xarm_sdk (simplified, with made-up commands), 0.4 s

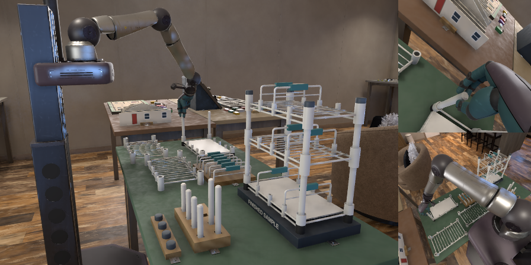R 538 359 181, -1 1 -100, -12 99 1, 9, tips 14 33 124, 24 57 126, 5 58 125, -10 42 56, -22 42 51. Base. Camera 83 -1282 481, 31 92 -23, 95 -32 -1
arm.set_servo_cartesian([538.1, 359.5, 181.2, 179.2, -0.5, -172.9])
arm.set_gripper_position(82)
arm.move_thumb(14.1, 33.4, 124.3)
arm.move_index(23.7, 57.1, 125.7)
arm.move_middle(5.5, 58.2, 125.5)
arm.move_ring(-10.4, 42.5, 56.2)
arm.move_little(-21.8, 41.6, 51.2)
base.move(0.0, 0.0, 0.0)

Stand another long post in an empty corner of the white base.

arm.set_servo_cartesian([536.0, 352.9, 205.5, 179.2, -0.6, -173.3])
arm.set_gripper_position(260)
arm.move_thumb(14.6, 23.9, 124.3)
arm.move_index(24.2, 68.5, 125.6)
arm.move_middle(5.5, 68.6, 125.5)
arm.move_ring(-10.4, 42.0, 59.2)
arm.move_little(-21.4, 40.0, 54.3)
base.move(-0.1, -0.1, 0.0)
